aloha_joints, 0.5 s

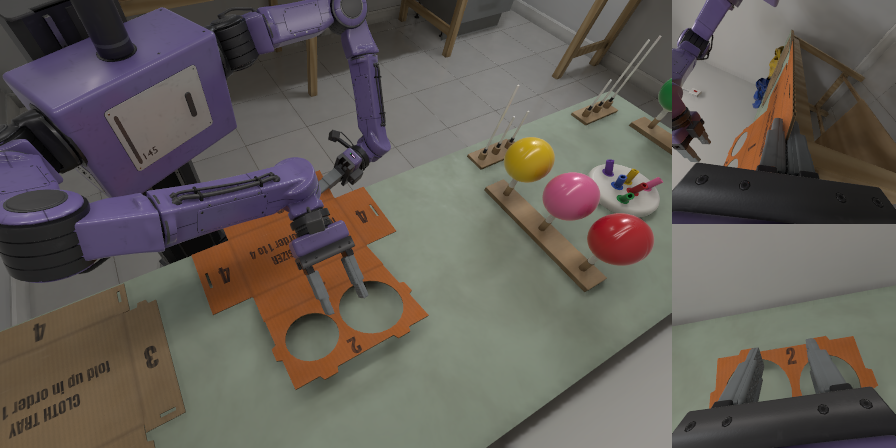R joints 109 12 67 94 14 108 76, 625 -56 154, 80 -36 -47, -41 -91 0, 54. L joints 112 65 21 105 39 -81 -14, 367 200 14, -12 -99 -9, -25 12 -96, 6. Torso joints 633. Base. Camera 745 -266 714, -33 47 -82, 79 61 3
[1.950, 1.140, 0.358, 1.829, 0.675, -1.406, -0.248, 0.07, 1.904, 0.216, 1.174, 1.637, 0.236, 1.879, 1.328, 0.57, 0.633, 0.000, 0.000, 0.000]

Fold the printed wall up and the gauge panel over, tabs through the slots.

[1.949, 1.136, 0.356, 1.827, 0.676, -1.409, -0.237, 0.04, 1.718, 0.163, 1.385, 1.119, 0.609, 1.652, 0.956, 0.57, 0.633, 0.000, 0.000, 0.000]
